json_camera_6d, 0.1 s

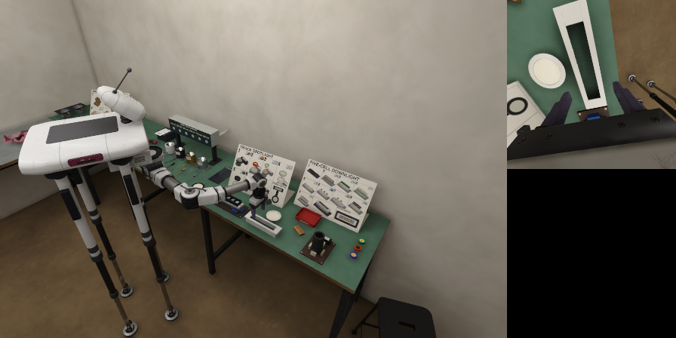R 27 243 1655, -1 82 57, -62 44 -65, 77. Base. Camera 1247, 0 -82 -57
{"arm": {"position": [0.027, 0.243, 1.655], "rotation": [0.786, 0.362, -0.501, -0.618, 0.444, -0.649], "gripper": 0.077}, "base": [0.000, 0.000, 0.000]}

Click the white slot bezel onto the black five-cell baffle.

{"arm": {"position": [0.033, 0.247, 1.650], "rotation": [0.783, 0.350, -0.515, -0.622, 0.440, -0.647], "gripper": 0.077}, "base": [0.000, 0.000, 0.000]}
